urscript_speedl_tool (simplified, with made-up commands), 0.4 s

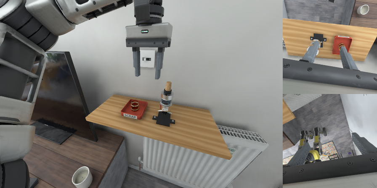R 486 -29 -10, 0 100 0, 88 0 -47, 110. L 18 80 287, 0 100 0, -91 0 42, 56. Base. Head 28 28. Camera 1270, 0 47 88, 100 0 0

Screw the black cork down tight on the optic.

halt
